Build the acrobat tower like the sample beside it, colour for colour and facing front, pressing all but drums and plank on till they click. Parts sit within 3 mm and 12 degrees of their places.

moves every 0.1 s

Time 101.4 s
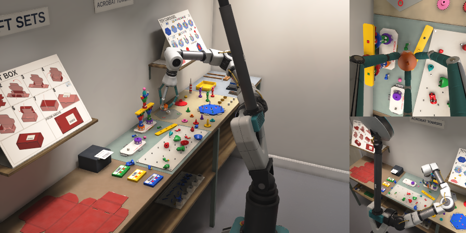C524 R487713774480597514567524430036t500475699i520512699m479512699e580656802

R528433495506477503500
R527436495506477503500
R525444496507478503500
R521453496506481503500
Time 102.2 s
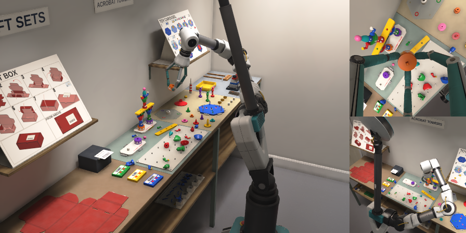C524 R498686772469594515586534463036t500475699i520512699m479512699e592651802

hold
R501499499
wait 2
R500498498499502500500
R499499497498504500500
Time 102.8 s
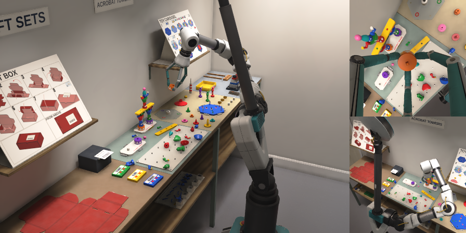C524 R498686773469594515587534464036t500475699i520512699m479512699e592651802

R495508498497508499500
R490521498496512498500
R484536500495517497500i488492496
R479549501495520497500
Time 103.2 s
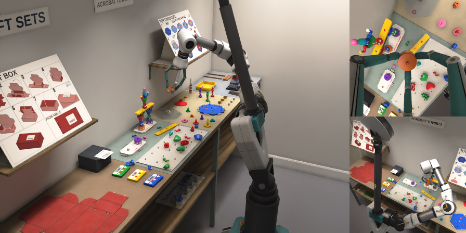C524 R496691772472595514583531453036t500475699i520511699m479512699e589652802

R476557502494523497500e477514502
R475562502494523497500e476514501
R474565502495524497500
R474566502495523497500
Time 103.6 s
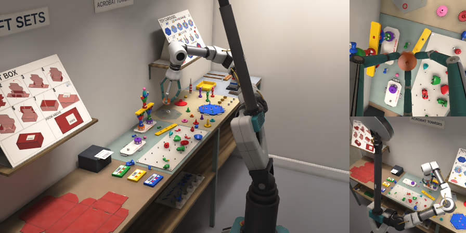C524 R489710773479597514570525433036t500475699i521511699m479512699e582656802

R474567503496523497500
R475566503496521497500
R478561503497519498500e472518499
R482554503498515498500
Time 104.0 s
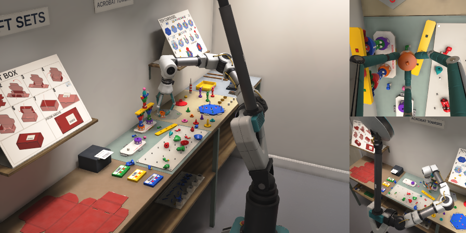C524 R481730775486598514554519418036t500475699i521511699m479512699e572661802

R487543502499511499500i487494496m513491495
R492532502499507499500
R495520501
hold
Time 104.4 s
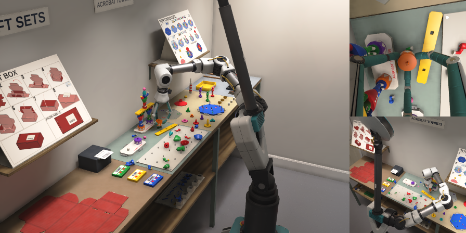C524 R478742776489598514545517413036t500475699i520512699m479512699e567665801

hold
hold
hold
R502492498500499501500
R504484497501498501500
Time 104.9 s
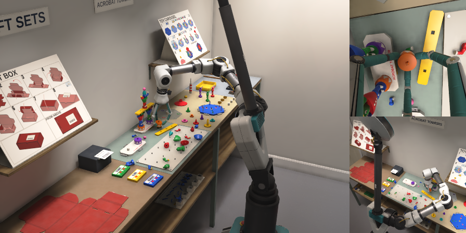C524 R478743776489598514545517412036t500475699i520512699m479512699e567665801

R508471496501495501500
R513460495502492501500i488492497m514492496
R518449495502487502500
R522440495503483503500e527483503
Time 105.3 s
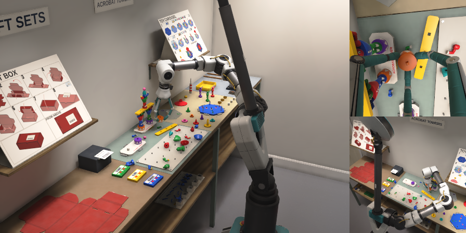C524 R480733775487598514551519416036t500475699i521511699m479512699e571662802

R525434494504480503500
R527431494504478503500
R528431494505477503500
R528432495505477503500
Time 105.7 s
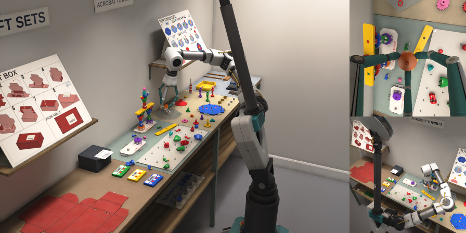C524 R488713774480597514567524430036t500475699i521511700m479512699e580657803

R528433496506477503500e528487500
R527436495506477503500e525488499
R524444496507478503500e523490499
R520453497506481503500
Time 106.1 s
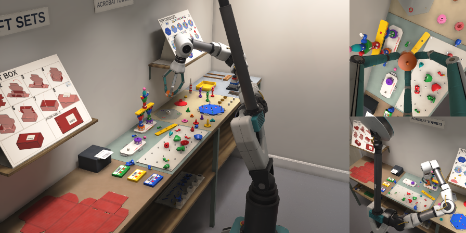C524 R495694773473595515581531450036t500475699i521511700m479512699e588653802

R514469498505485502500
R508483499504489501500
hold
Ri487493496
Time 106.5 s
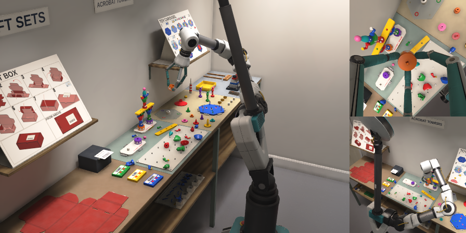C524 R498687773469594515586534463036t500475699i521511700m479512699e592652802

R501498499
hold
hold
R501498498499502500500
R500499497499504500500
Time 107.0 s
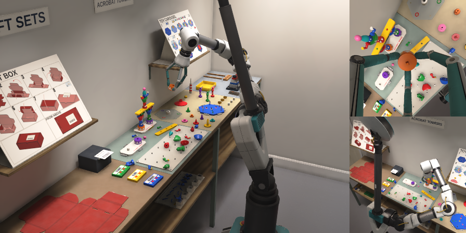C524 R498686773469594515586534463036t500475699i521511700m479512699e592652802

R496508497497508499500
R490520498496512498500
R484536500495517497500
R479549501494520497500e481511502
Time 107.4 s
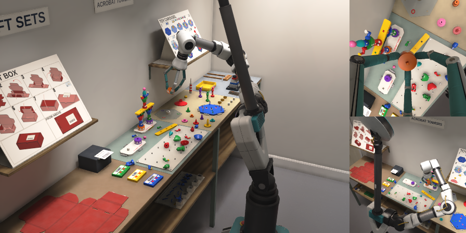C524 R495693773473595515582530451036t500475699i521511700m479512699e589652802

R476557501494522497500e477512501
R474562501494523497500e475514501
R474565502495524497500e471516500
R474567502495523497500e471518500
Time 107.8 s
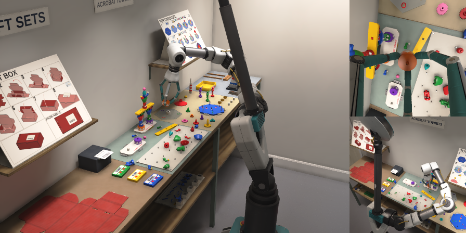C524 R488712774480597514568524431036t500475699i521511700m479512699e582656802

R474567503496523497500
R475565503496521497500
R478560503497519498500
R482554503498515498500
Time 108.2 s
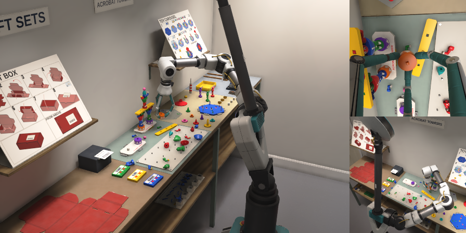C524 R481732775487598514552519417036t500475699i521511700m479512699e572661802

R487543502499511499500
R491532502499507499500
R495520501
hold
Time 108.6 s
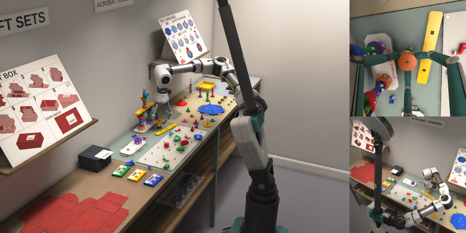C524 R478743776489598514545517413036t500475699i521511700m479512699e567665802

hold
hold
hold
R502492498i486493495m513492496
R504483497501498501500e506493500
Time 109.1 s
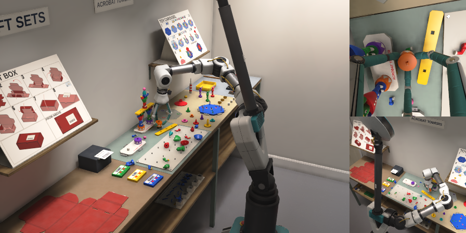C524 R478743776489598514545517412036t500475699i520512699m479512699e567666802

R508470496501495501500
R513459495502491502500
R518449494502487502500
R522441494503483503500
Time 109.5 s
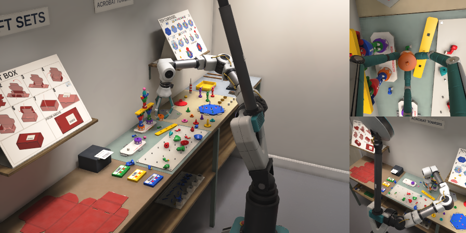C524 R481731775486598514553519417036t500475699i520512699m479512699e571662802

R525435494504480503500
R527432495504478503500e532482502
R528431495505477503500e529484501
R528431495505477503500e529484500
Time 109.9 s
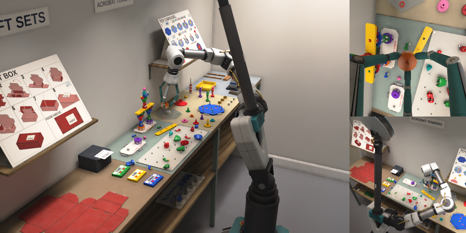C524 R489711774479597515569525432036t500475699i520512699m479512699e581657803

R528433494506477503500
R527436495506477503500
R524443496507478503500
R520453497506481503500
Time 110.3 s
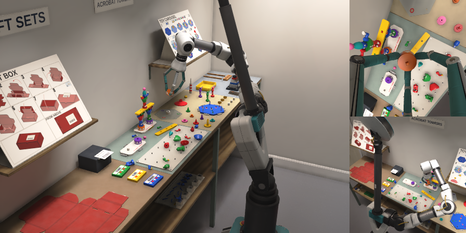C524 R496692772472595515582531452036t500475699i520512699m479512699e589653802

R514469499505485502500i488492496
R508483499504489501500
hold
R502497499
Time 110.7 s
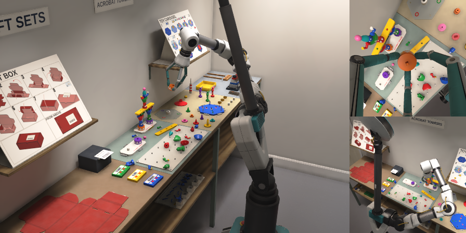C524 R498686773469594515587534464036t500475699i520511699m479512699e591652802

hold
hold
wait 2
R497498493500499500500
R493498486500497499500
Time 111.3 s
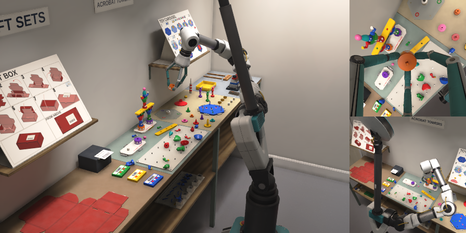C524 R498686772469594515587534464036t500475699i520511699m479512699e592652802

R485503476500495497500e481491492
R477510467501492495500
R468519458501490493500
R462526453501489492500
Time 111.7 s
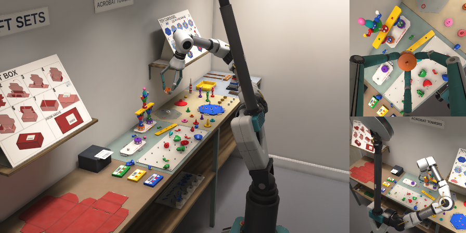C524 R491689763473595513591530472036t500475699i520511699m479512699e584648799

R458532450500488492500
R456535449499487492500
R456537449499487493500e443504475
R456538449499487493500
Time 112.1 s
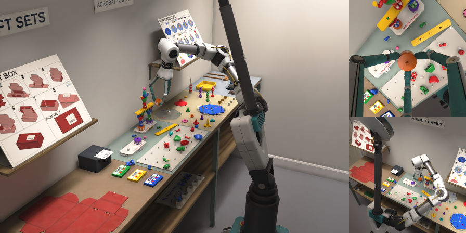C524 R478700748480598510596521484036t500475699i520511699m479512699e566647792

R456538450499487493500
R456538450499487493500
R456539450499487493500
R456540450499487493500
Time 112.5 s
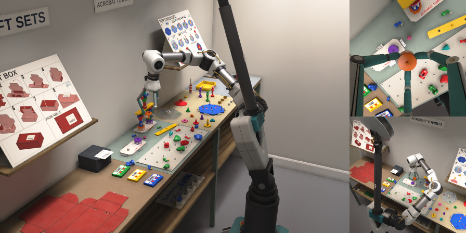C524 R465713733487599507599513497036t500475699i520511699m479512699e548650782

R456540451498487494500
R456541452498487494500
R457542453498488494500
R459543453498488494500e453531451
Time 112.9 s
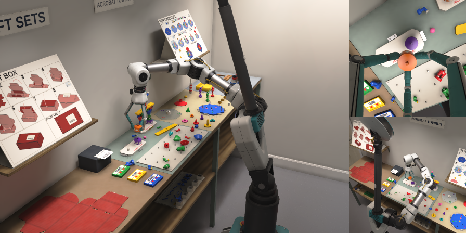C524 R452725718494600503599505510036t500475699i520511699m479512699e531658769

R463542457498489495500e459531453
R468539463498490496500e466529457
R476533473498493497500
R484527481
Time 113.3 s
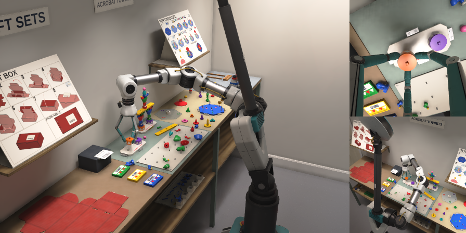C524 R442737708500600501598500520036t500475699i520511699m479512699e520666755

R491517489499497500500
R496509494
hold
hold
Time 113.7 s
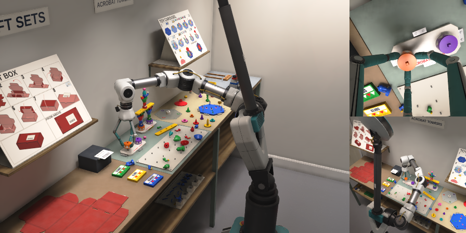C524 R440741706499600500598500522036t500475699i520511699m479512699e518669752

hold
hold
R502502499
R503505498501499499500
R503509498
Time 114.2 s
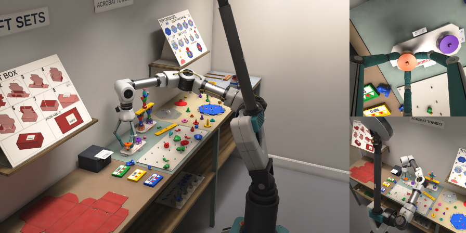C524 R441742706500600500597500522036t500475699i520511699m479512699e518669753

R502511498
R501510499500499500500
R501509499
R501506499
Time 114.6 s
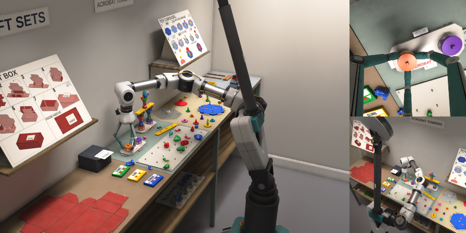C524 R441745706500600501597500523036t500475699i520511699m479512699e517671753

hold
hold
hold
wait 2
Rt500505499i494496498m507497498
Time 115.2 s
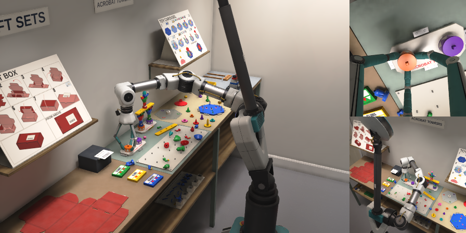C524 R441746706500600501597500523036t500474699i520511699m479512699e517671753

Rt500499500i500500501m500500501
Ri501500500m499500500
Rt500499500i501501500m499501500
R501499499t500498500i501501499m498501499
Rt500497500i502501500
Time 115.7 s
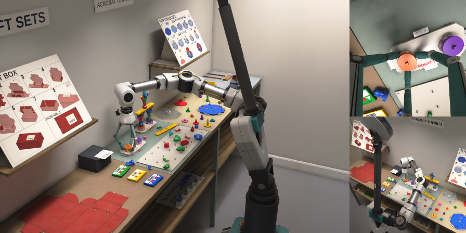C524 R441746706500600501597500523040t500472699i522512699m477513699e517672753

Rt500497500i503502500m497502500
Ri505503500m497502500
hold
hold
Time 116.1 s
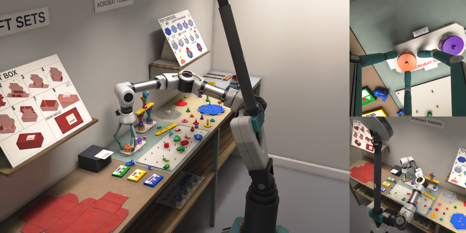C524 R441746706500600501597500523049t500469699i527515699m473515699e517672753

R501496499t500499500
R501492499
R501486499m499500501
R501483499
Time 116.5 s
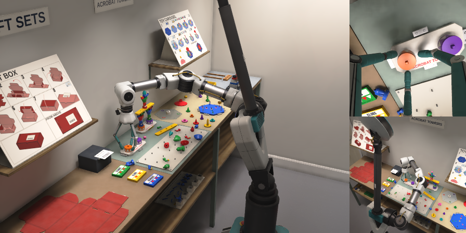C524 R441745706500600500597500523050t500468699i528516699m473516699e517671753

R501480497
R502479493501499501500
R505479484502497503500
R510481473503495506500
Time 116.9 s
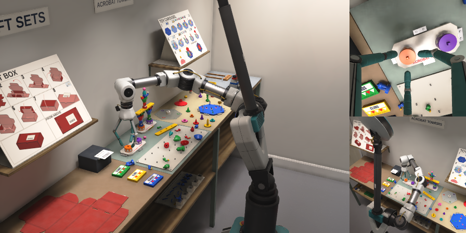C524 R441739704499600501597501524051t500468699i528516699m472516700e518668752

R515485460505493510500t500504501i496498501m505498500
R518490448506491513500
R521496440507489514500t500504500i496498500m504498500
R522501436508488515500t500505499i494497499m506497499
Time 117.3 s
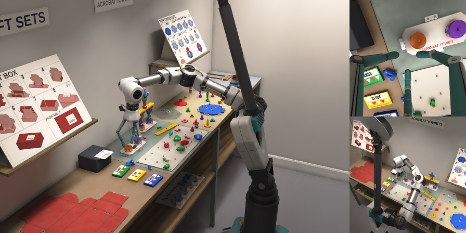C524 R445735691487599506594510532042t500472700i524514700m477514700e519662749

R520506440508488514500t500501500i499500500m500499500
R517510446508490513500m499500500
R511514458506492510500t500499500i502501500m498501500
R506517471504495507500e496498480
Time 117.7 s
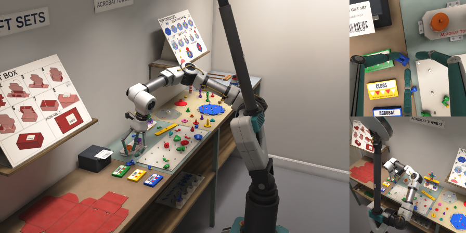C524 R449738675473595512588519544039t500474700i523513700m478513699e518657740

R502515483502497504500
R501510492501498502500
hold
hold
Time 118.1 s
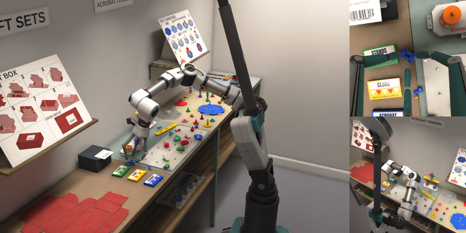C524 R449742671469594513586522547039t500474699i523513699m478513699e517657736

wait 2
R500499499
R500500499
R497506500
R494514502
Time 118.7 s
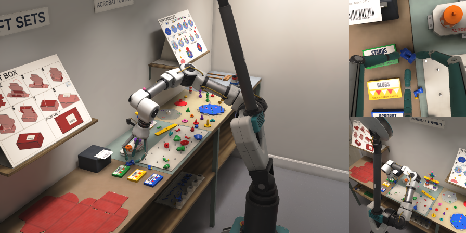C524 R449742671469594513585522547039t500474699i523513699m478513699e517657736

R492519503501500501500
R492520503
R495514501
hold
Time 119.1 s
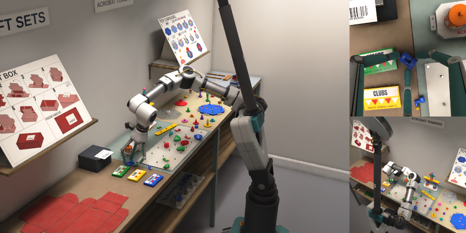C524 R447748672468594514585522547039t500474699i523513699m478513699e516660736

hold
Rt500502500i498499500m502499500
Rt500504500i496497500m504498500
Rt500504500
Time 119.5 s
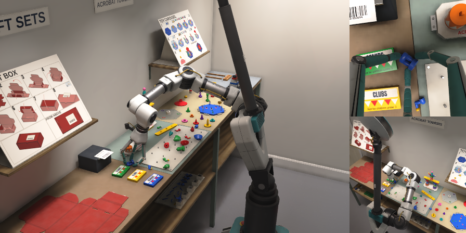C524 R446749672468594514585522547033t500477699i520511699m480511699e516660736

Rt500504500i496498500m504498500
Rt500504500i495498500m504498500
Rt500501500i498499500m501499500
Rt500504499i493496498m507497498
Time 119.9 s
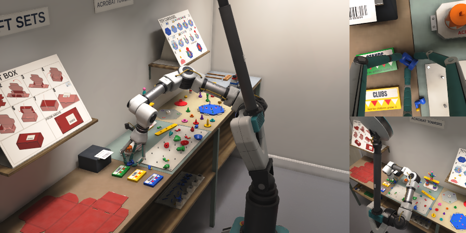C524 R446749672468594514585522547030t500479700i519511700m481510700e516660736

Rt500506498i490495496m509496497
Rt500507498i489495496m510495497
Rt500505499i492496498m508496498
Ri492497498
